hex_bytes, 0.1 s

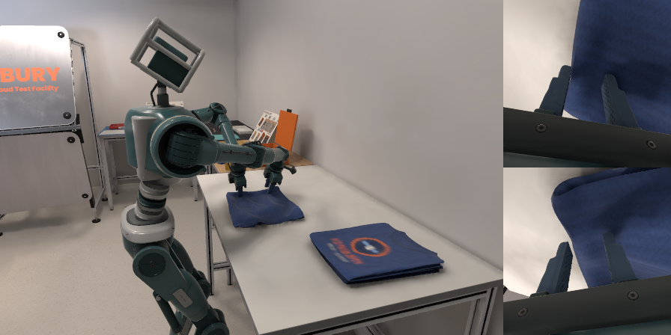R 78 535 1461, -24 90 36, 23 41 -88, 37. L -63 536 1422, 0 90 43, 28 41 -87, 36. Base. Camera 581, 0 28 96, 100 1 0

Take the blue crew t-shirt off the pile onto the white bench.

800800800800800800AA5800800800800800800AB0800800800
